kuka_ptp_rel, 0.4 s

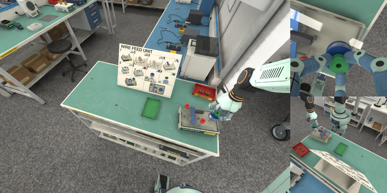R joints 6 18 113 1 42 88, 428 -41 972, 0 0 -100, -8 -100 0, 24, tips 0 -20 146, 19 7 146, -15 13 145. Torso joints 284. Base. Camera 41 232 1525, 55 18 -82, 31 -95 0

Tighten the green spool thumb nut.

PTP_REL {A1 0.10, A2 0.08, A3 -0.10, A4 0.09, A5 0.04, A6 -0.01}
GRIP(32.5)
SET_thumb({thumb_x 0.0, thumb_y -26.8, thumb_z 12.1})
SET_index({index_x 36.1, index_y 9.0, index_z 19.5})
SET_middle({middle_x -24.0, middle_y 26.9, middle_z 17.7})
